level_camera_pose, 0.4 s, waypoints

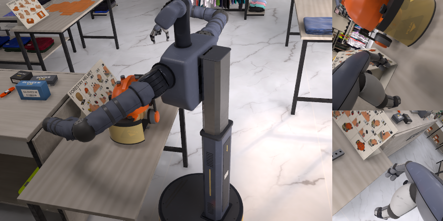R -111 837 1967, 0 100 0, -99 -1 -12, 72, tips 15 3 125, 24 91 126, 6 90 125, -10 41 66, -21 39 60. L -550 1030 1296, -10 94 34, -68 18 -71, 69, tips 15 -5 124, 24 -89 125, 6 -89 125, -9 -40 66, -21 -39 59. Base. Camera 1163, -5 58 81, 100 9 0
R472709742500600500401499488072t500500500i500500500m500500500r500500500l500500500 L363758574490594534432518429069t500500500i500500500m500500500r500500500l500500500 B500500500

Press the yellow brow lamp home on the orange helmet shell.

done
